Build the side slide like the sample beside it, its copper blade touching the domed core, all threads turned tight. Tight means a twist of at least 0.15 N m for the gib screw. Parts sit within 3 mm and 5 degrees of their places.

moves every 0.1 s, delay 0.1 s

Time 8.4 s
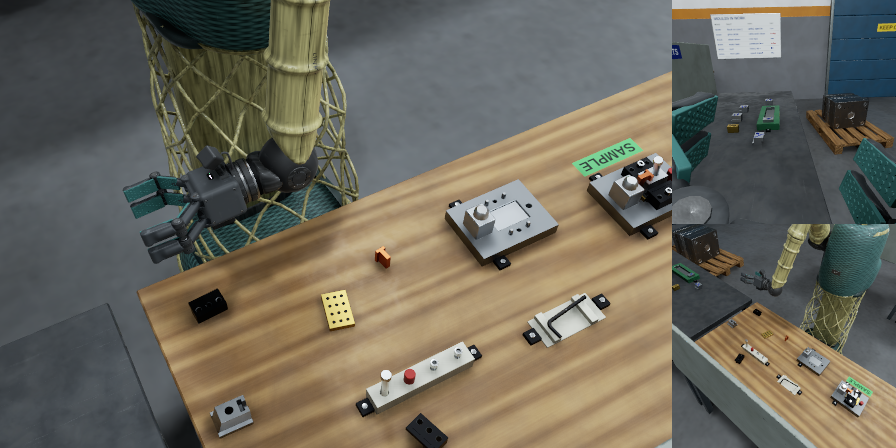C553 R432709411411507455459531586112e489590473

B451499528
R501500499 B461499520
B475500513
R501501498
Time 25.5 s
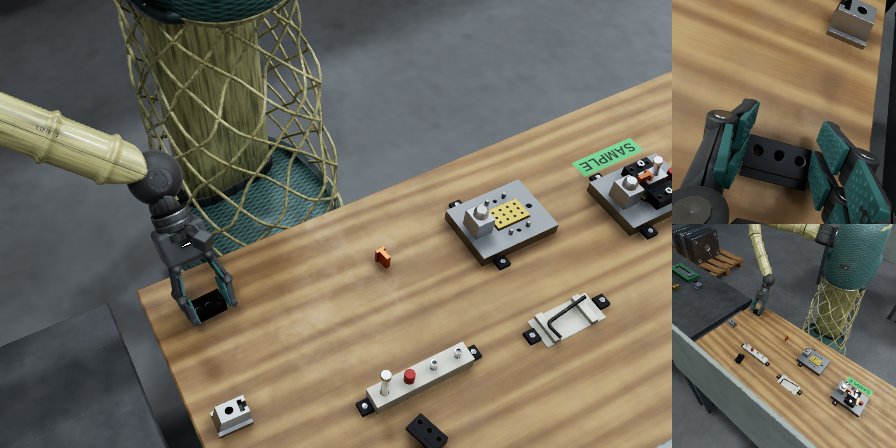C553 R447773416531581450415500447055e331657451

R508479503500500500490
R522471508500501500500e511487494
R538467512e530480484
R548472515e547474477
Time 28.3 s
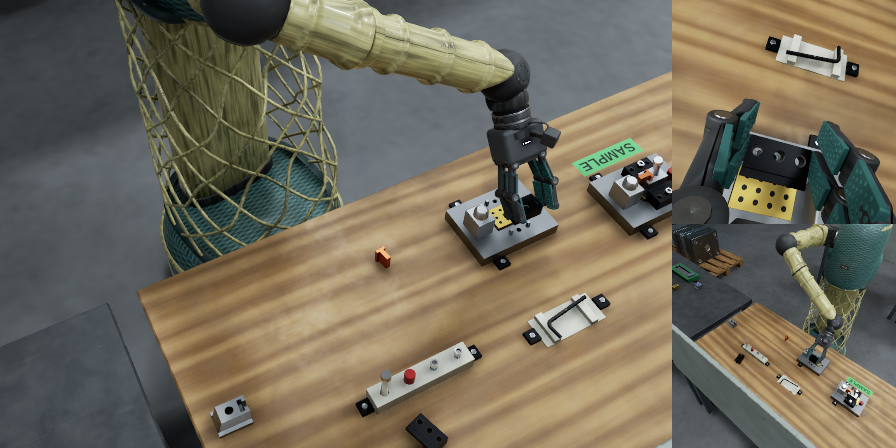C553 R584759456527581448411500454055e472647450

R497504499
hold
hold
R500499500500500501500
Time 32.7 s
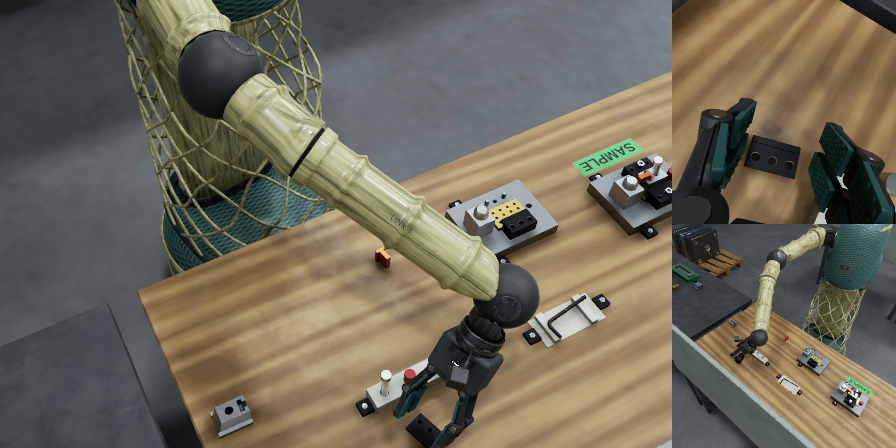C553 R533764360458581459430500571060e462672443

hold
hold
R501499500500499500510
hold
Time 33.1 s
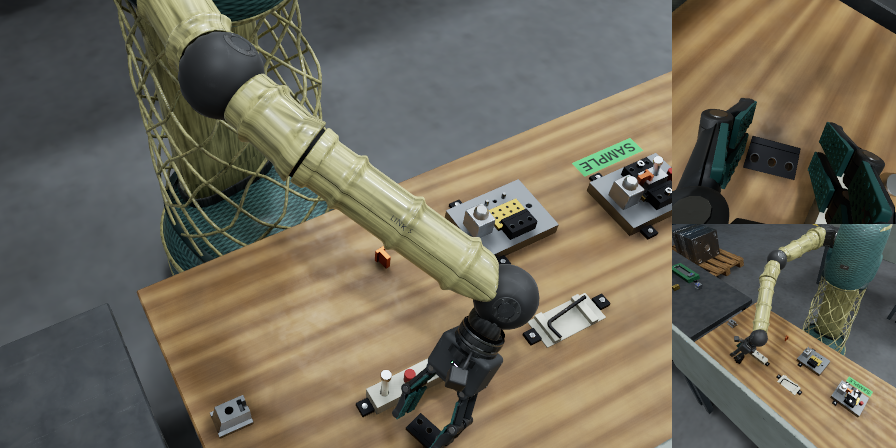C553 R533764360458581459430500571061e462672443

hold
R500500501
R500506501
R501516500499500500500
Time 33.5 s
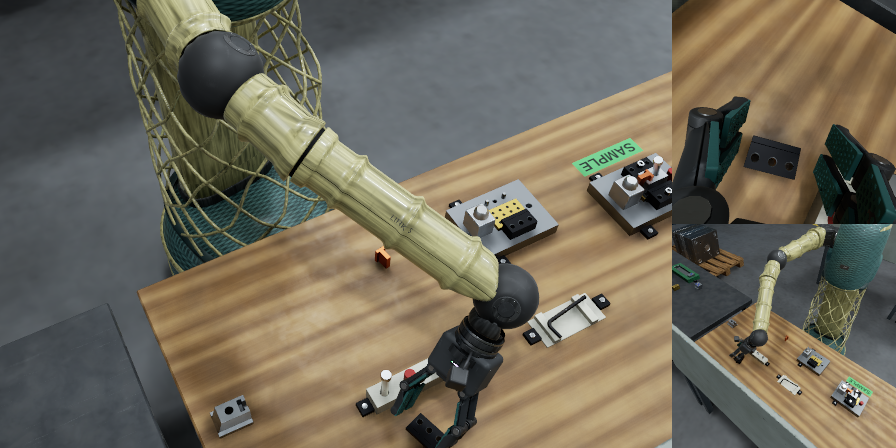C553 R533764360459581459429500571070e462672443

R502522500499499500500e505518503
R502521500
R500514500
R500506501
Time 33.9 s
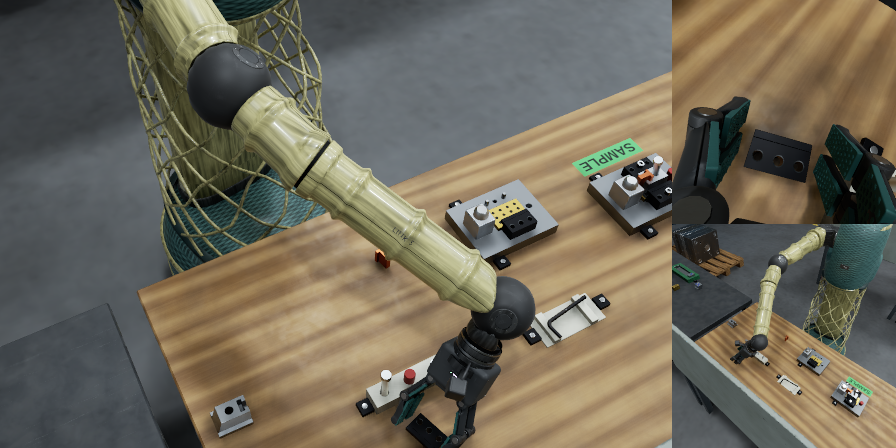C553 R534773360459581458429500570070e464678444

hold
hold
hold
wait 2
R499499500
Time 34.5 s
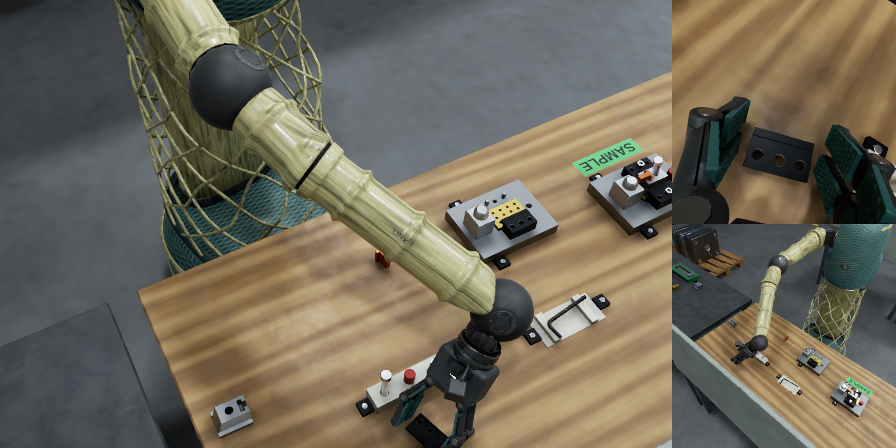C553 R534774360459581457429501570070e465679444

hold
hold
hold
R500500500500500500460
R500500500500500500460
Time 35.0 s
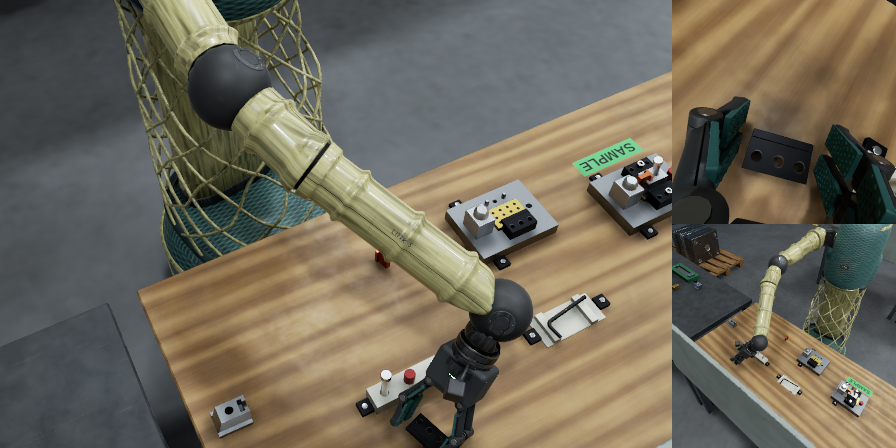C553 R534774360459581457429501570070e464679444

R500499501500500500460
R500499501500500500490
R501494501500500500490
R501485502500498500490
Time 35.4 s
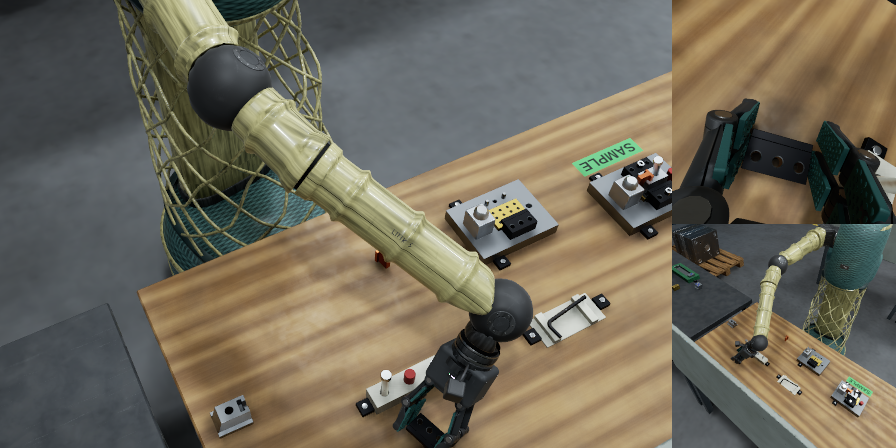C553 R534774360459581458429500570055e464679444

R504474510500494500500
R508465523500490500500
R512464534500487500500e476459490
R515469541500486500500e479466492
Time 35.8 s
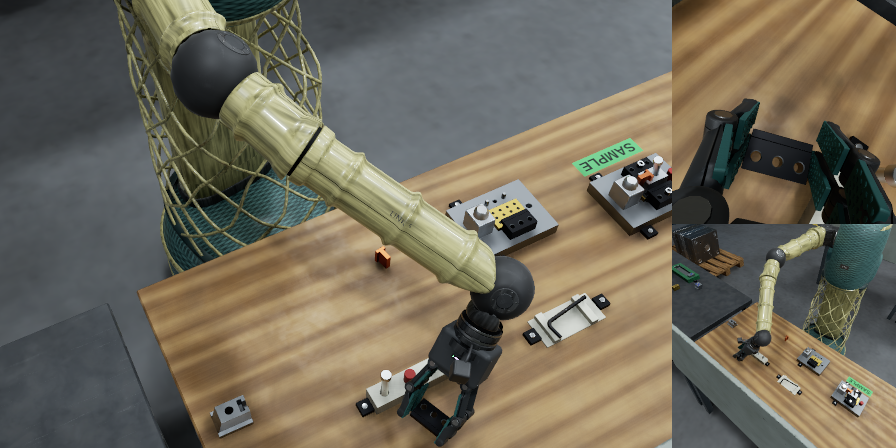C553 R535764364463581454423501563055e459667441

R517476545500485501500e487471496
R518481547501485501500e491473499
R518485548501485500500e494477500
R518486549500486500500e497479502
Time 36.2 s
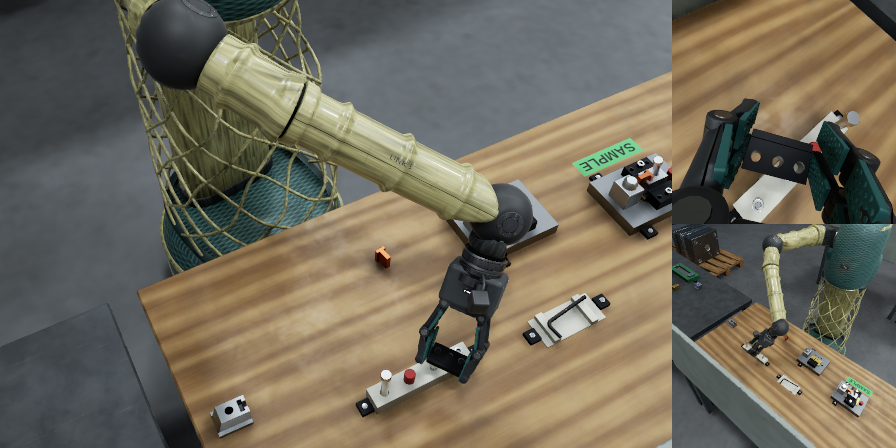C553 R542753383474580446410500544055e452654439

R518488550500486500500e500482503
R519491550501485500500e502483504
R519491550501485500500e504486504
R519494551500485501500e506489505
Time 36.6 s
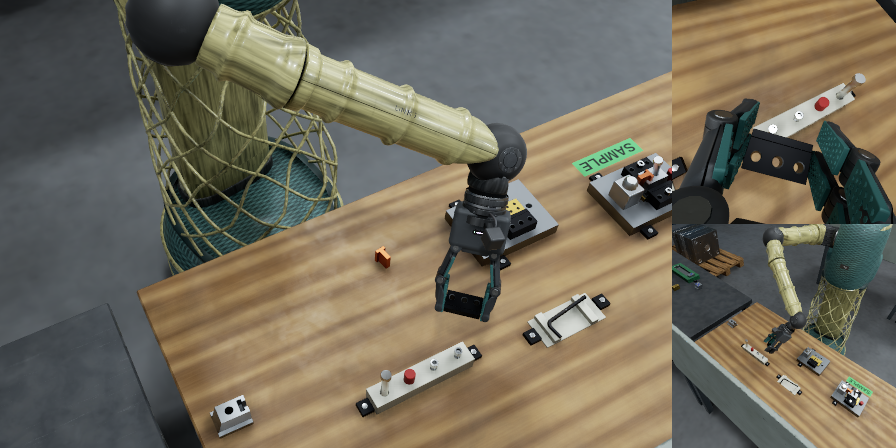C553 R550748404487580442403501524055e451645440

R519495550500485500500e509490506
R519496550501485500500e509491506
R519497550501485500500e512493507
R519498550500485500500e514494508
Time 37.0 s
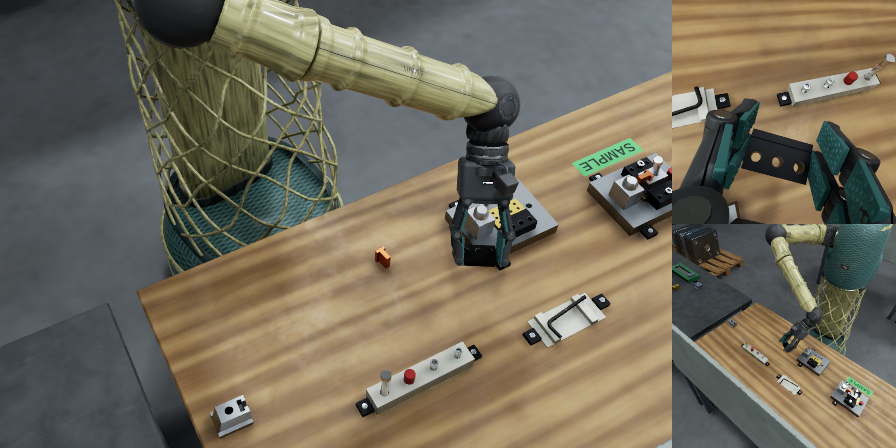C553 R557746423498580440400501504055e455640443

R518500550500486500500e515496508
R518502550500486500500e516496509
R518505549500485500500e518498510
R518508550500485500500e519502510
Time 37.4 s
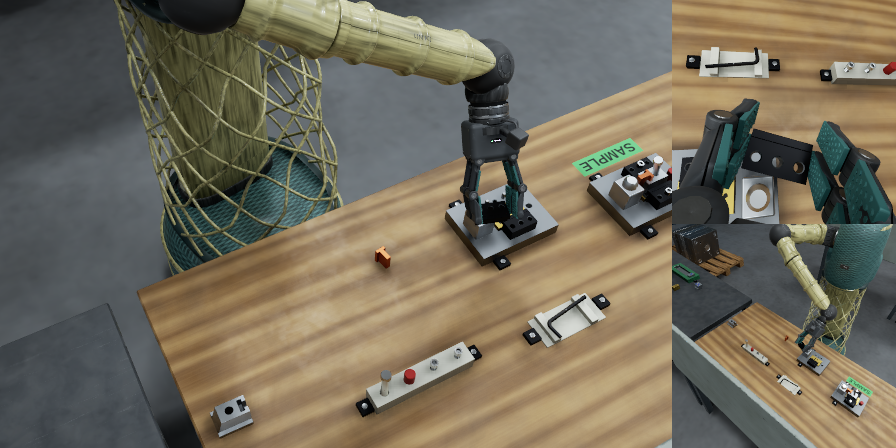C553 R565746445511580442402500482055e461638446

R517514547500485500500e519507509
R516522543501485500500e519513508
R511526530501488500500e516515506
R505526514e510517502
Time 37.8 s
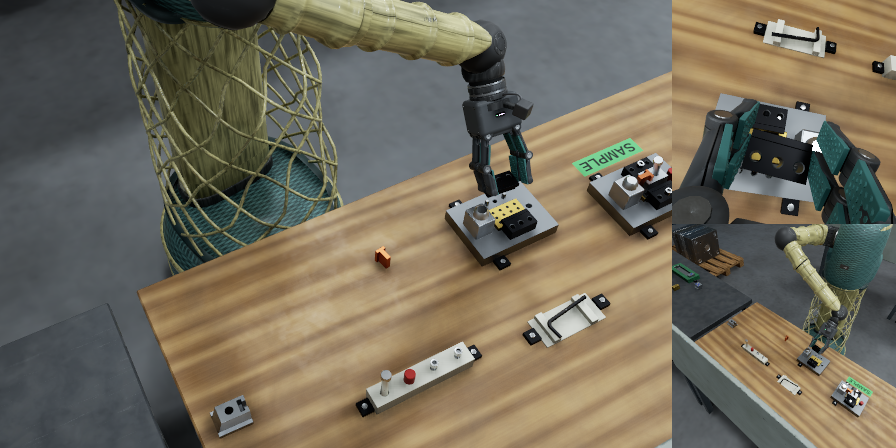C553 R573751466524580445408500460055e470641451

R501518503e505514500
R499508500500500500500
hold
hold
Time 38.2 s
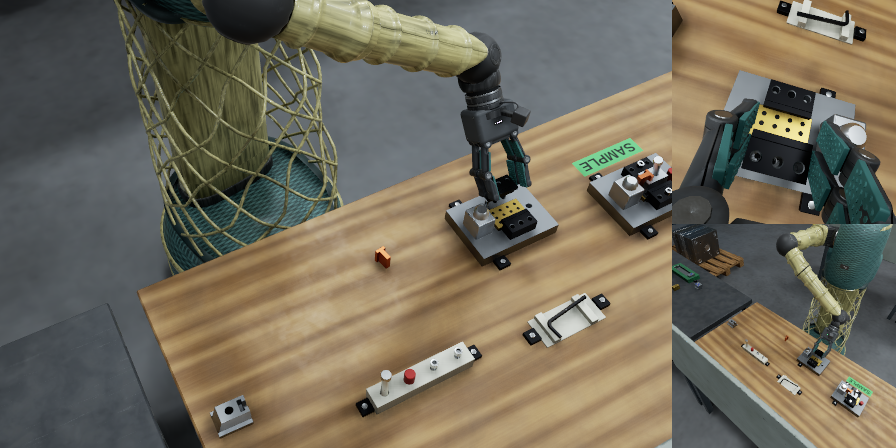C553 R575761471528581448412500453055e473646451

hold
R501503499
R501508498500499500500
R500510499
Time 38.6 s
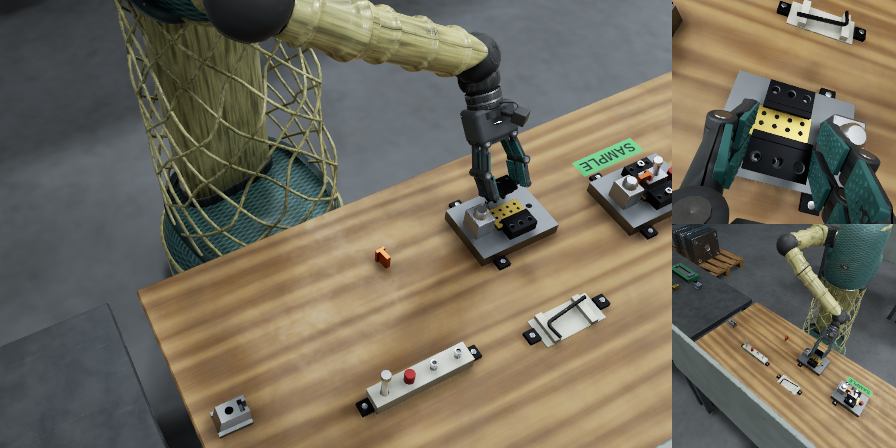C553 R575761471528581448412500453055e473647451

R500509500
R500509500
R500509500e501509499
hold
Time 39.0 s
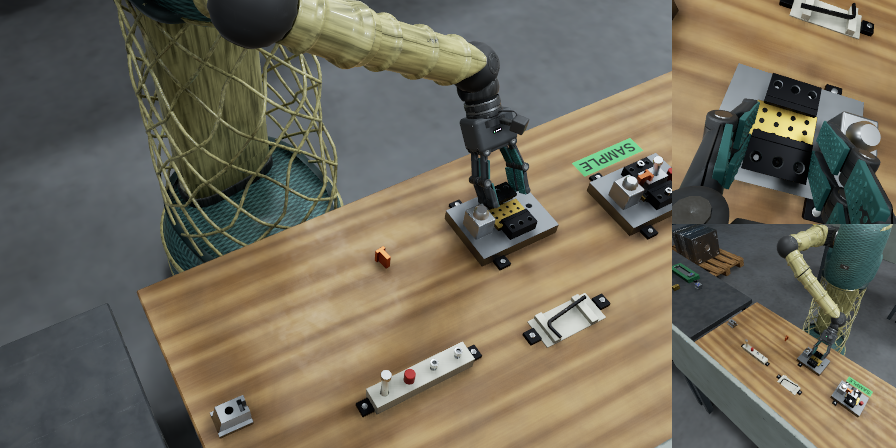C553 R575766471528581448412500452056e474649452

R499501500
hold
hold
R500500500500500500510
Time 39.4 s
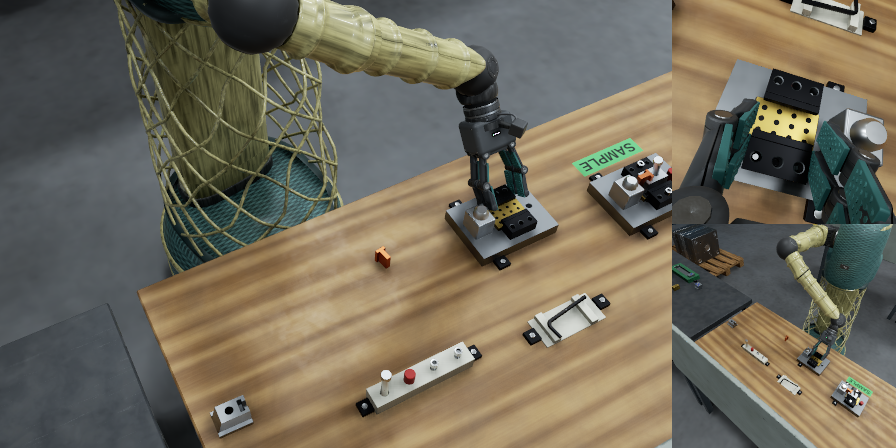C553 R575767471528581448412500452056e474651451

R500500500500500500504
R500499500
R500491500
R500482500
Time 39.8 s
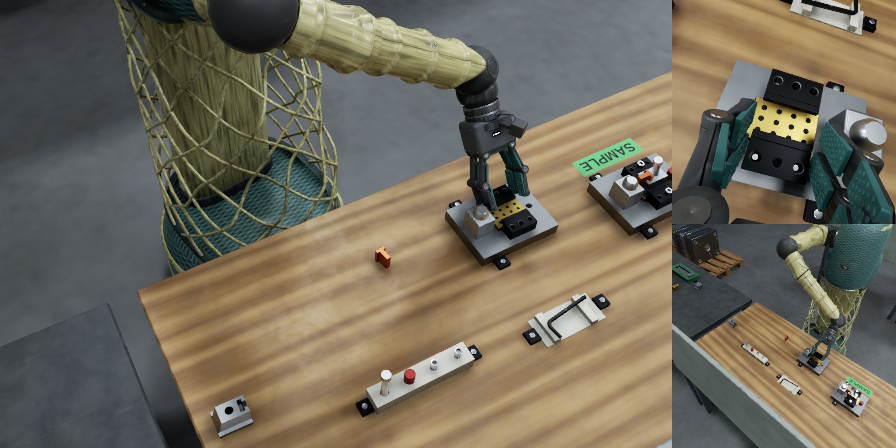C553 R575767471528581448412500452059e474651451

R500476501e494485499
R499474498501500501500e490485497
R494474482504500503500e479483491
R488478465508500504500e467486484
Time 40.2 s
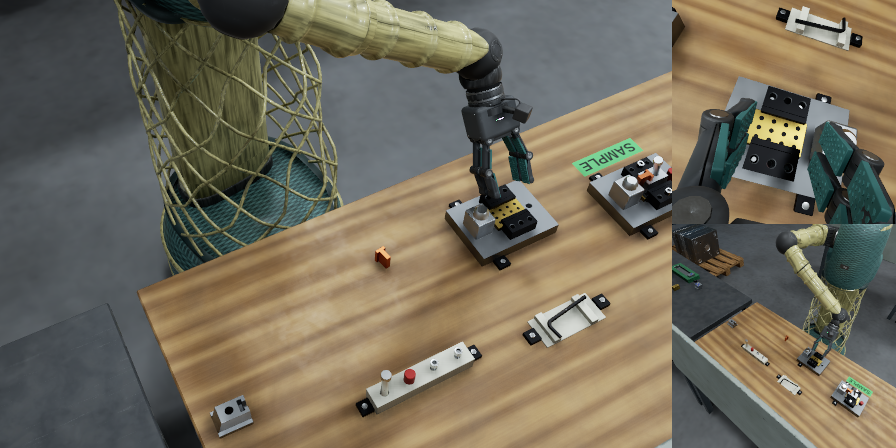C553 R575757470528581449412500452060e472644451

R484485454510500505500e462492481
R482493451510500505500e463498482
R484497450510500505500e467504484
R484499451510500506500e469508485
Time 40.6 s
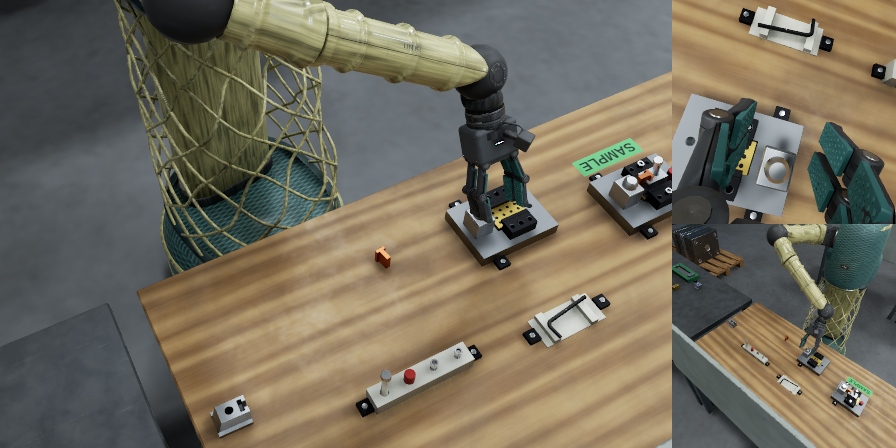C553 R568751450521590461412500452060e457640443

R483501450510500506500e474511487
R483503450510501505500e477513489
R483505450509501505500e480517490
R484506451509500505500e485518492
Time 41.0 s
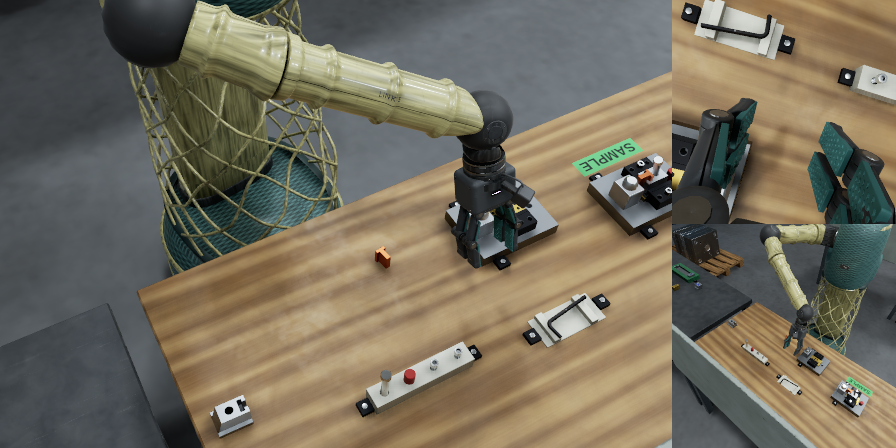C553 R561752428513596476412500453060e445645438

R484508452509500505500e488518494
R483509452509500505500e493521495
R483513452510500505500e498524497
R485516455509500505500e504527499
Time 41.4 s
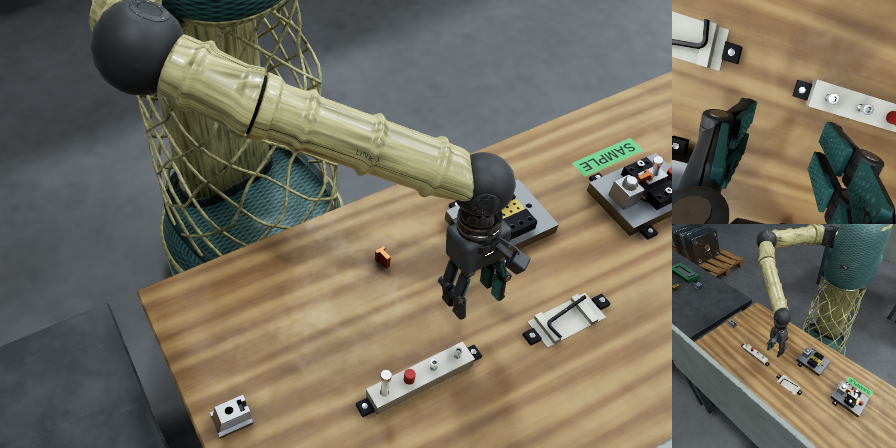C553 R553756407506599490412500453060e440654435

R489516466507500504500
R493513478504500503500
R497507490502500502500
R499501498
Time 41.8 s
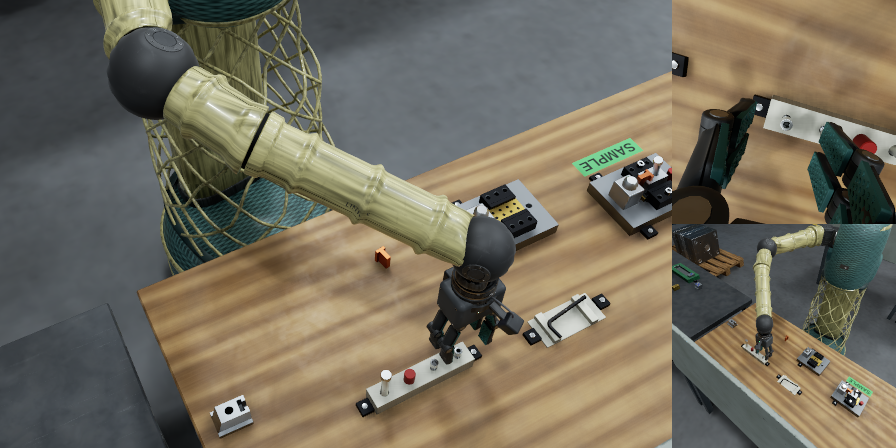C553 R549762394501600500412501453060e442664435

hold
hold
R500500500499500500466
hold
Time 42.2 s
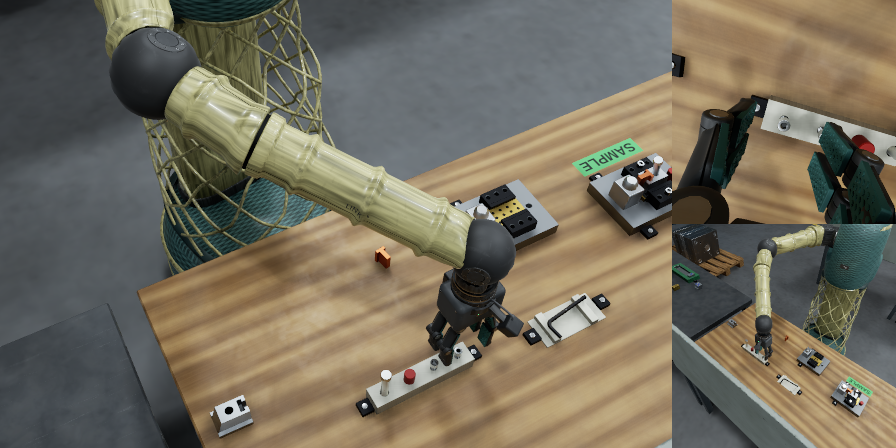C553 R548762393500600500412500453060e443664435

hold
hold
R500501500
R501508500
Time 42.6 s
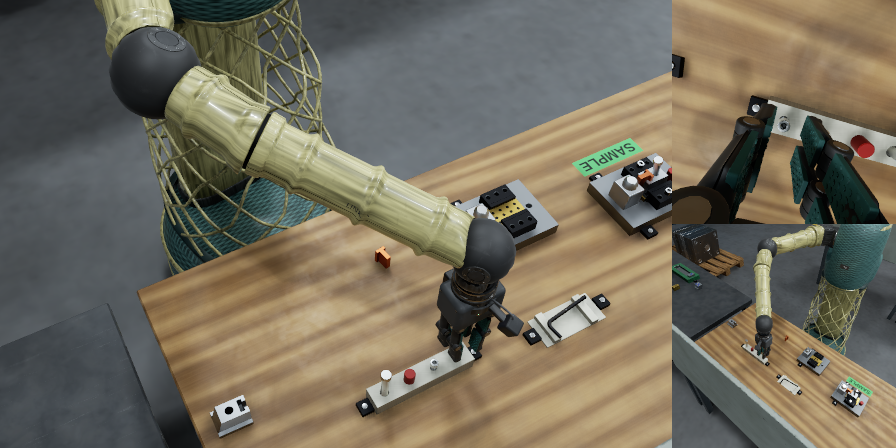C553 R548763393500600500412500453026e443664435

R501516500
R501518501
R501514501
R500507501
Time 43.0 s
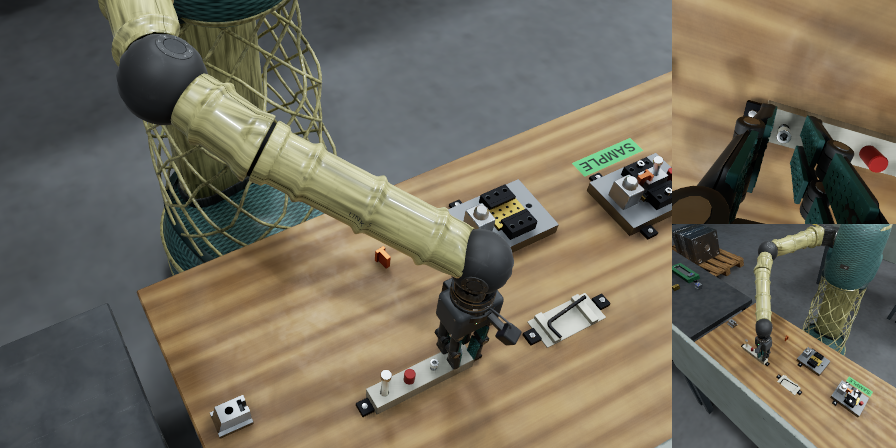C553 R549768393500600500412500453026e445667435

hold
hold
hold
R501500500500500500474
hold
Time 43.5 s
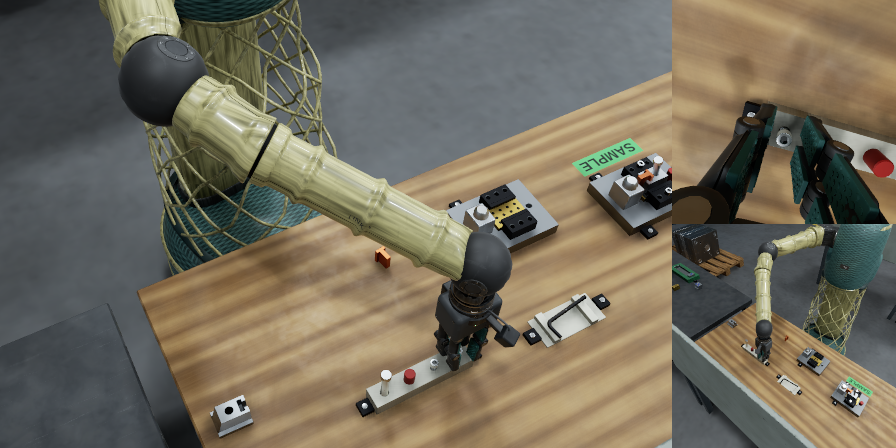C553 R549770393500600500412500453026e445668435

hold
hold
R500498500
R500491500
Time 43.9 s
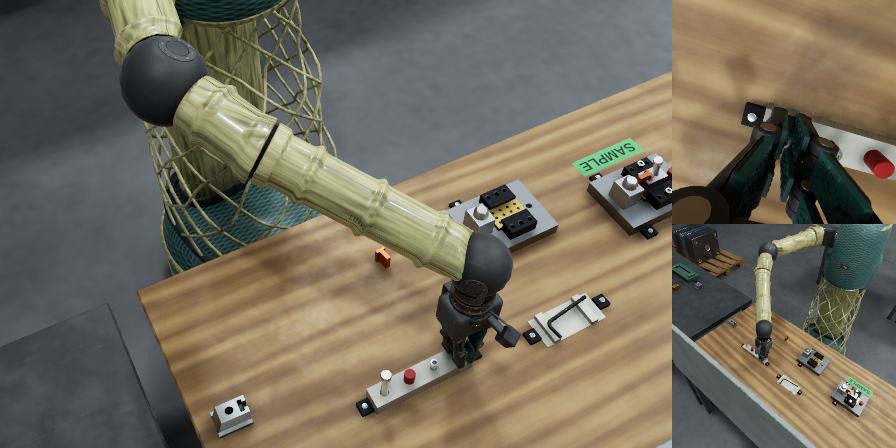C553 R549770393500600500412500453006e445668435

R500482501e494491499
R501474505499499500500e493487498
R504470510500497500500e496484499
R512473522500494500500e501484501
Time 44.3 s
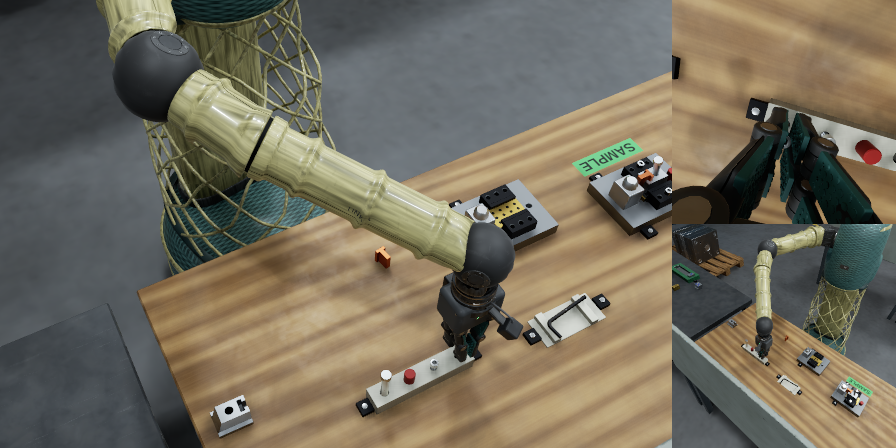C553 R549765393500600500412500453006e443664435

R519479536500491500500e505485503
R523485543500490500500e511489504
R524489545501490500500
R524493546501490500500
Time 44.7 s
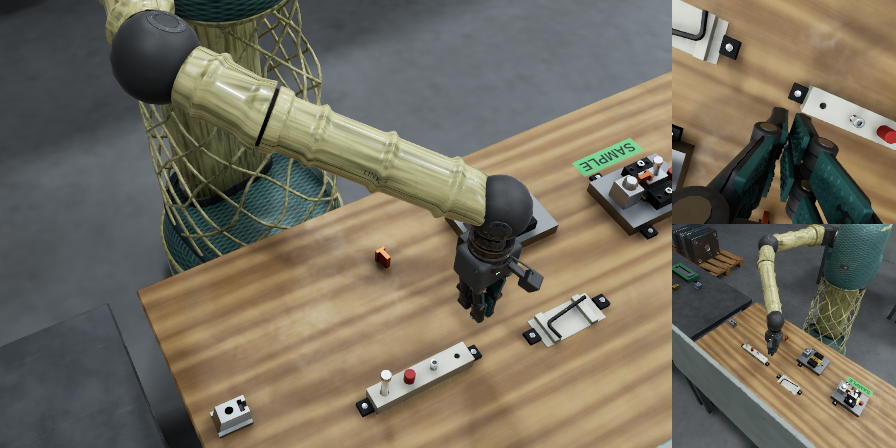C553 R556754407501600499418500443006e445658436

R524496545501490500500e519496507
R524498546500489501500e520500508
R524499546500490500500
R525501546500490500500
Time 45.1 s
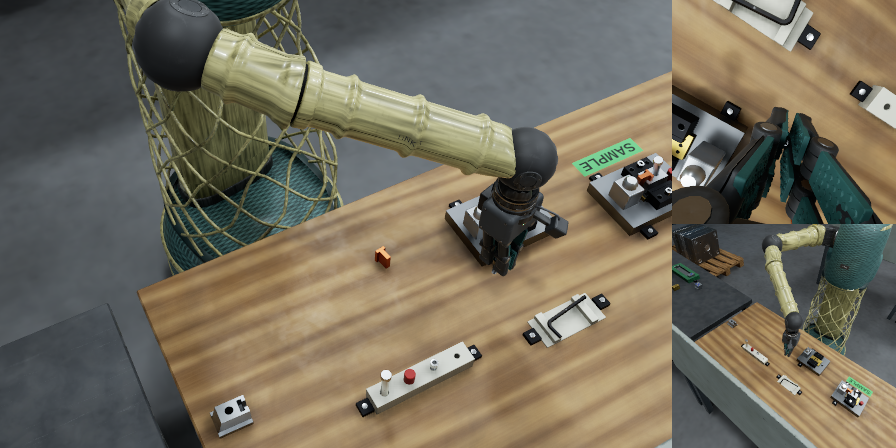C553 R565752424500600500427500432006e453655439

R524502545501490500500e525501511
R523507545501490500500e523505511
R522510543500490500500e524506512
R517511533500492500500e520508510
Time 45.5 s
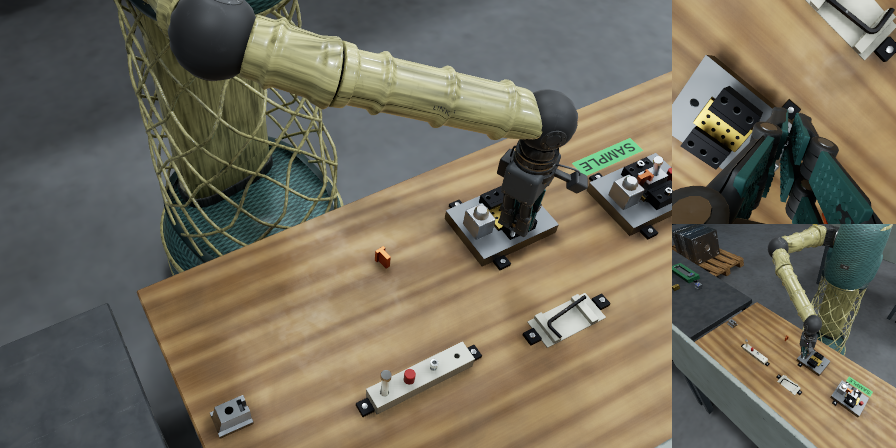C553 R576753444500600500438500422006e463656444

R512509522500495500500
R506506510501497499500
R501501503
R499499500500500500500
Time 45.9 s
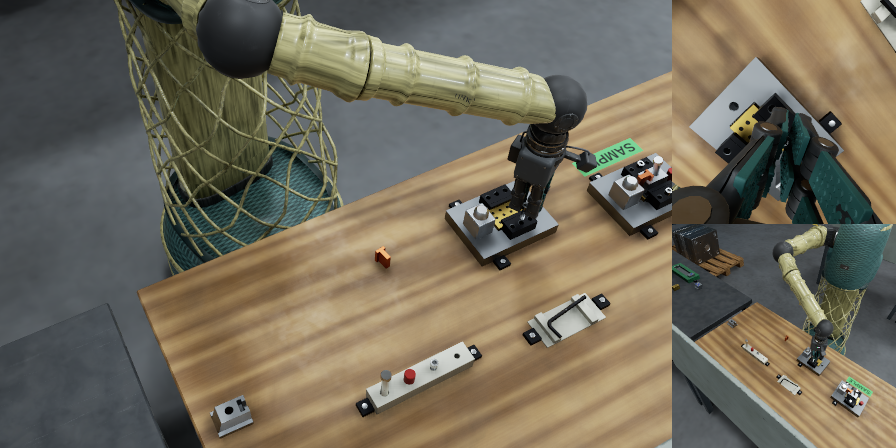C553 R583757457500600500447500415006e470658447

hold
hold
R501503500
R500506500
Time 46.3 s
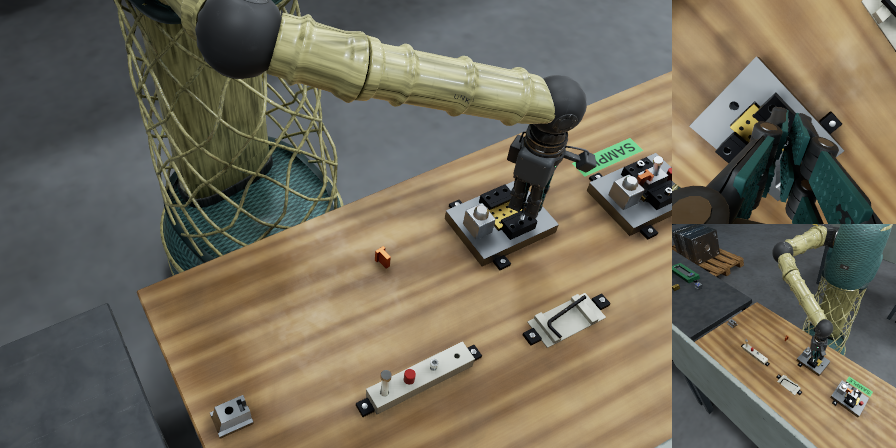C553 R583757457500600500447500415006e470658447

R500507500
R500506500
R500505501
R500504501
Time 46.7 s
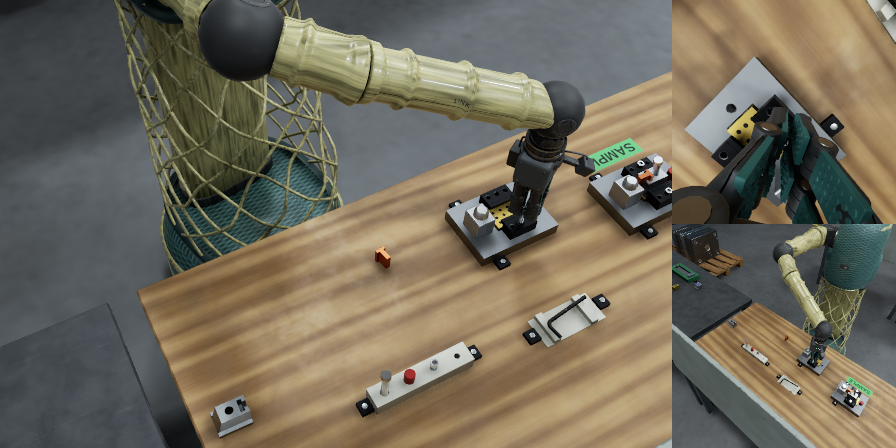C553 R583760457500600500447500415006e470659448

R500502500
hold
hold
hold
R500504500
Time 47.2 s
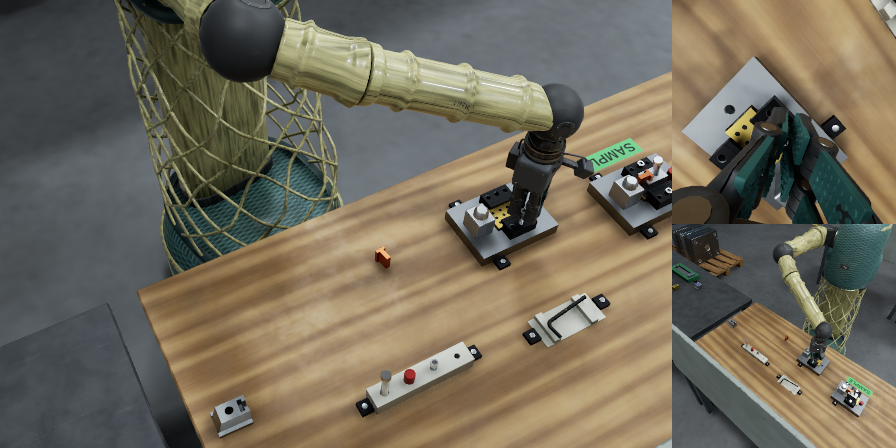C553 R583761457500600500447500415006e471660448

R500508500
R500510501
R500509501499504500500
R500506501499522500500e511483508
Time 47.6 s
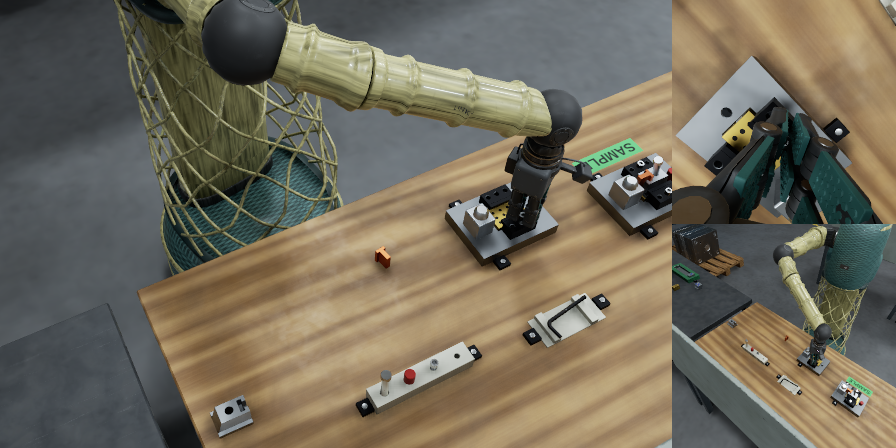C553 R583764457500600500446500416006e471661448

R500502500500541500500e512475510
R499500501501550501500
R500502501501552500500e507489506
R500502500500552500500e505491505
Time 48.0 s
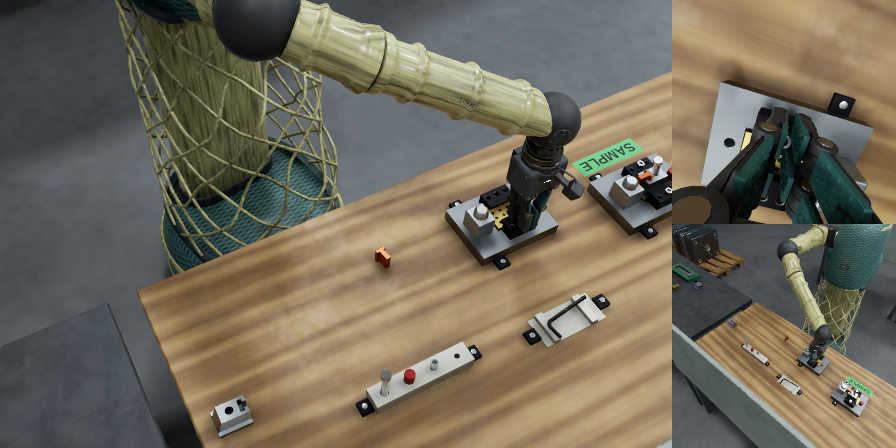C553 R583766457500600500408499461006e475654451

R499501501500552500500
R499499501500552500500e505490505
R499499501500552500500
R499499501500552500500e507488507
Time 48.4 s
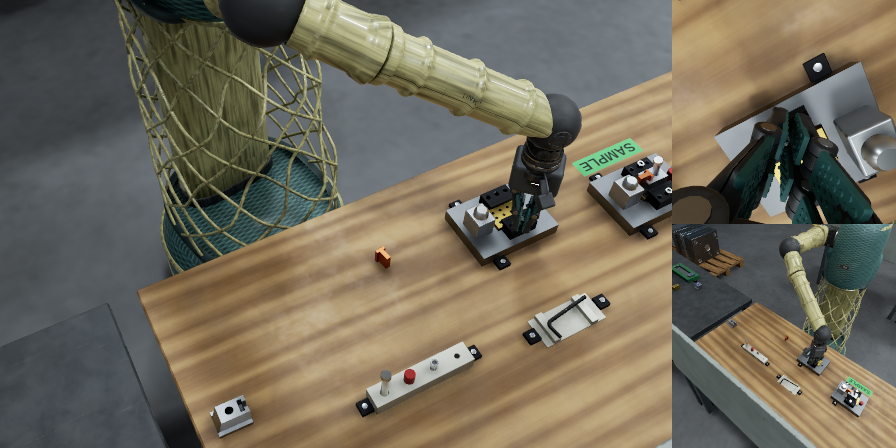C553 R583766457500600500407500538006e477650453

R499499501500552500500
R499499501500552500500e507487508
R499499502500552500500
R499499502500552500500e509487510
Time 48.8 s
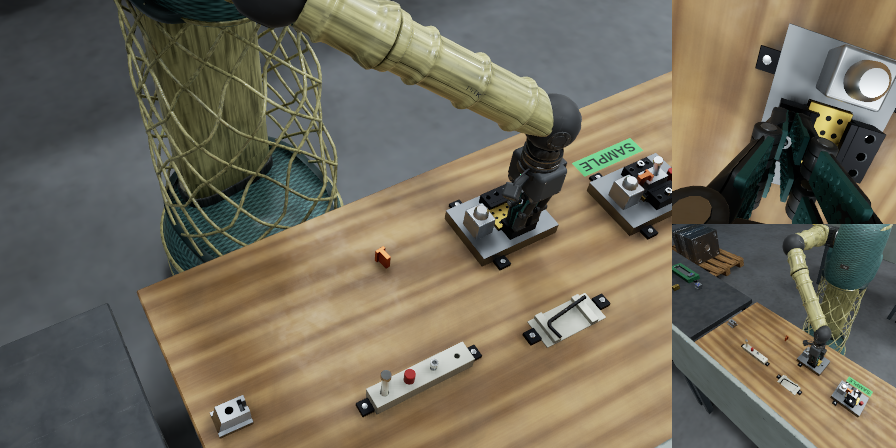C553 R583766457500600500462500592006e480645457

R499499502500551500500
R499499502500551500500
R499499502500552500500e510487512
R499499502500552500500
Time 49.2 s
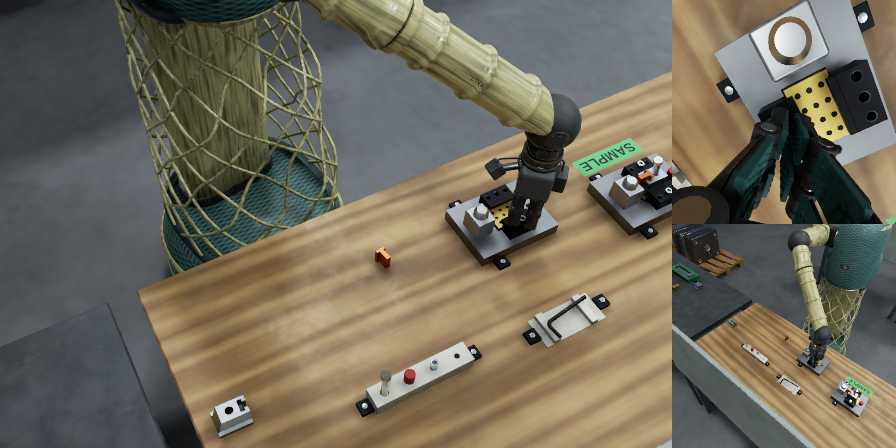C553 R583766457500600500528500596006e485638462

R499499502500552500500
R499499502500552500500e511486516
R499499502500552500500
R499499502500552500500
